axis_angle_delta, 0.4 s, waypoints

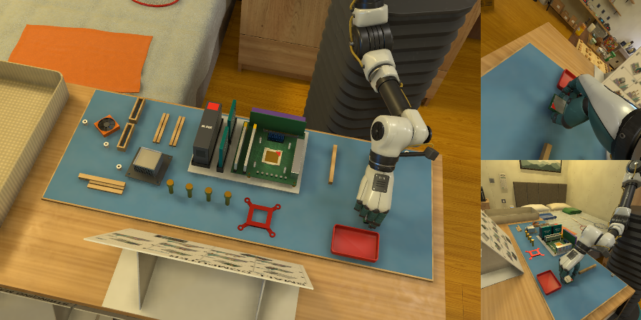R 583 -223 27, 3 -1 -100, 94 -34 3, 23, tips 15 21 124, 15 73 125, 6 44 72, -10 40 64, -22 39 58. Base. Camera 1094 -679 1113, -54 12 -83, 15 99 5

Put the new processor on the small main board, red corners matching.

position: 0.0 -0.1 1.0; gripper: 0.7; thumb: 0.0 0.4 0.0; index: 0.0 -0.2 0.0; middle: 0.0 0.0 -0.1; ring: 0.0 0.0 -0.1; little: 0.0 0.0 -0.1
base: 0.0 0.0 0.0
